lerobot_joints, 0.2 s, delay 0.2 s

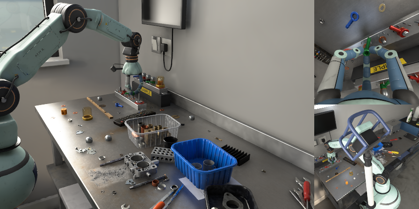R joints -19 38 68 -4 65 -13, 565 201 66, 1 0 -100, 83 55 1, 15, tips 0 -16 146, 14 7 147, -13 8 147. Torso joints 237. Base. Camera -55 -1033 488, 49 80 -34, 85 -52 1
{"j1.pos": -19.5, "j2.pos": 38.0, "j3.pos": 67.8, "j4.pos": -3.6, "j5.pos": 64.8, "j6.pos": -12.8, "grip.pos": 11, "thumb_x.pos": 0.0, "thumb_y.pos": -16.2, "thumb_z.pos": 146.4, "index_x.pos": 13.9, "index_y.pos": 6.8, "index_z.pos": 146.6, "middle_x.pos": -13.0, "middle_y.pos": 7.5, "middle_z.pos": 146.7, "t1.pos": 237.2, "forward.pos": 0.0, "left.pos": 0.0, "turn_left.pos": 0.0}

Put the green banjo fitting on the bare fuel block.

{"j1.pos": -19.4, "j2.pos": 38.6, "j3.pos": 68.4, "j4.pos": -3.6, "j5.pos": 63.6, "j6.pos": -12.8, "grip.pos": 0, "thumb_x.pos": 0.0, "thumb_y.pos": -11.1, "thumb_z.pos": 144.3, "index_x.pos": 7.4, "index_y.pos": 2.4, "index_z.pos": 143.5, "middle_x.pos": -6.3, "middle_y.pos": 3.7, "middle_z.pos": 143.2, "t1.pos": 237.2, "forward.pos": 0.0, "left.pos": 0.0, "turn_left.pos": 0.0}
